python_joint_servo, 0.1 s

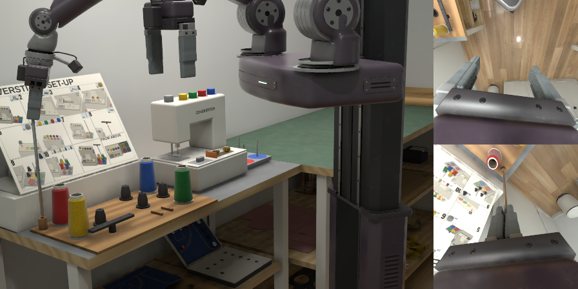R joints 2 51 24 46 -1 48 2, 643 -209 304, 20 -2 -98, 7 100 0, 7. L joints -1 13 -2 126 0 43 25, 374 182 432, 0 0 -100, -40 92 0, 94. Torso joints 943. Base. Camera 582 1254 537, -26 -94 -23, -96 27 -3
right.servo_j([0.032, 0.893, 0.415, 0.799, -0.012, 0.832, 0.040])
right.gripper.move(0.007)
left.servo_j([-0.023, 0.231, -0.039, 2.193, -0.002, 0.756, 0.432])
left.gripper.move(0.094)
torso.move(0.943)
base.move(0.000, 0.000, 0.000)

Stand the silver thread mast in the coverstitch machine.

right.servo_j([0.015, 0.795, 0.450, 0.874, -0.019, 0.825, 0.066])
right.gripper.move(0.000)
